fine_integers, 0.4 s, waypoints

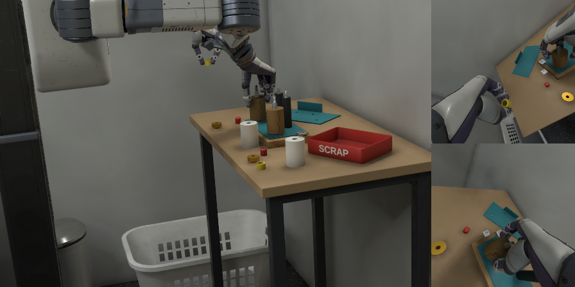R 545 104 85, 0 0 -100, 83 55 0, 55, tips 15 12 124, 24 82 126, 6 82 125, -10 40 66, -21 39 59. L 459 323 178, -1 0 -100, -100 -1 1, 14, tips 15 -31 124, 24 -61 125, 6 -60 125, -10 -43 56, -22 -41 51. Base. Camera -4 -1795 540, 21 94 -28, 97 -24 -8
54540,10390,8524,-14812,-27673,19,5491,1518,1184,12421,2404,8162,12569,640,8188,12516,-990,3994,6643,-2135,3889,5935,45893,32284,17829,22287,-22119,-104,1415,1489,-3112,12442,2389,-6089,12532,625,-5964,12524,-1007,-4311,5597,-2171,-4133,5108,0,0,0

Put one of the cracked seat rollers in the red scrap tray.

54652,10333,8385,-14613,-27862,-50,4508,1518,1684,12421,2404,7662,12569,640,7688,12516,-994,3995,6640,-2061,3902,5948,45884,32278,17838,22288,-22120,-104,0,1589,-3975,12201,2288,-5529,12353,641,-5523,12306,-1020,-4340,5575,-2100,-4047,5176,-12,-1,0
